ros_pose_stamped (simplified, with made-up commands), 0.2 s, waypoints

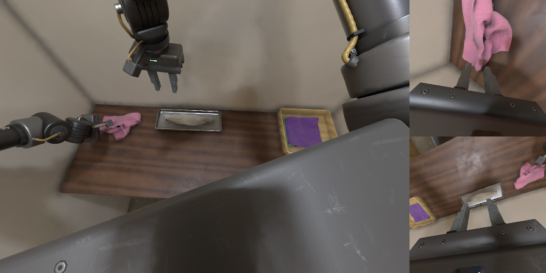R 479 -40 411, 0 0 -100, 48 88 0, 38. L 656 281 89, 56 -4 -82, -79 26 -55, 27. Base. Camera 110 -21 791, 43 -16 -89, -34 -94 0
right_pose: {position: {x: 0.4788, y: -0.0398, z: 0.4114}, orientation: {x: 0.250, y: 0.968, z: -0.002, w: 0.000}}
right_gripper: {position: 0.0380}
left_pose: {position: {x: 0.6557, y: 0.2809, z: 0.0888}, orientation: {x: -0.577, y: 0.761, z: -0.196, w: 0.222}}
left_gripper: {position: 0.0270}
base: {forward: 0.0000, left: 0.0000, turn_left: 0.000}

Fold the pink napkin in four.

right_pose: {position: {x: 0.4788, y: -0.0398, z: 0.4116}, orientation: {x: 0.250, y: 0.968, z: -0.002, w: 0.001}}
left_pose: {position: {x: 0.6580, y: 0.2866, z: 0.0839}, orientation: {x: -0.583, y: 0.737, z: -0.239, w: 0.244}}
